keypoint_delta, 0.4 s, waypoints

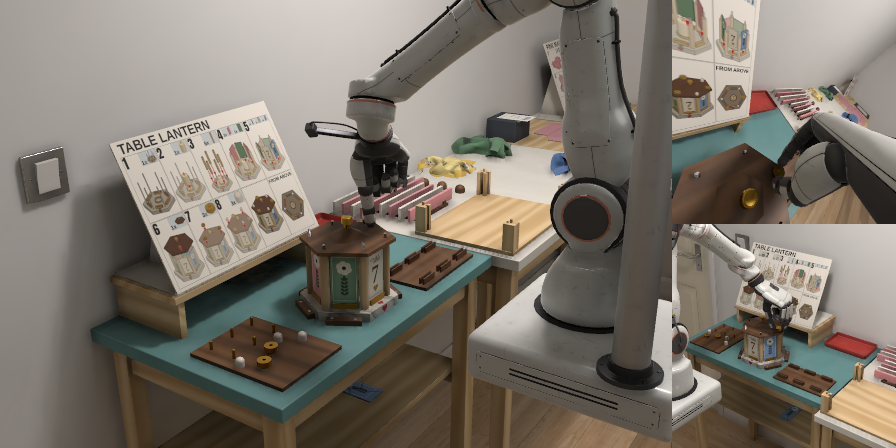R 49 551 1510, 0 100 0, 13 0 99, 7, tips 18 47 177, 24 87 178, 9 63 99, -14 58 89, -30 57 80. Base. Camera 720, -1 35 94, 100 3 0

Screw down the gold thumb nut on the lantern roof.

R499501500500499493502499507t502495500i499506500m500500499l500500500 B500500500
